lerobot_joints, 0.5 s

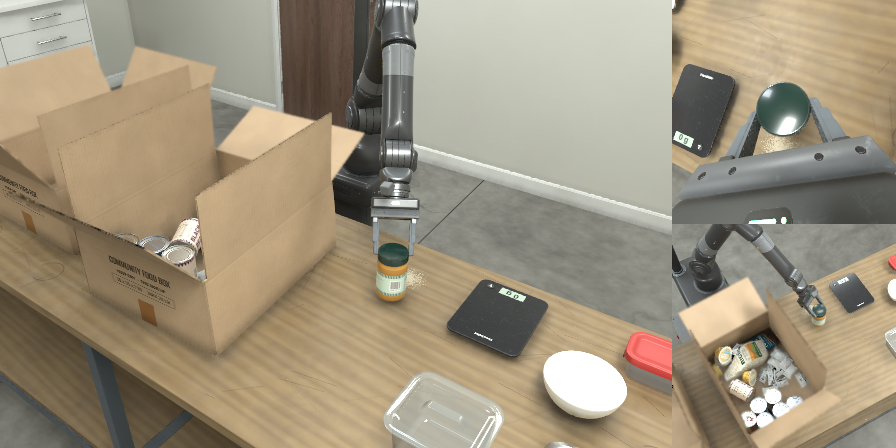R joints 38 25 -15 113 5 6 5, 448 -509 129, 32 -52 -79, -85 -52 0, 70. Camera 981 -1511 920, -48 69 -54, 82 57 1
{"j1.pos": 37.9, "j2.pos": 24.5, "j3.pos": -14.8, "j4.pos": 112.8, "j5.pos": 4.9, "j6.pos": 5.8, "j7.pos": 4.7, "grip.pos": 64}

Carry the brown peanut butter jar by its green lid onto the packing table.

{"j1.pos": 38.3, "j2.pos": 25.2, "j3.pos": -14.3, "j4.pos": 112.9, "j5.pos": 5.0, "j6.pos": 5.2, "j7.pos": 4.6, "grip.pos": 78}
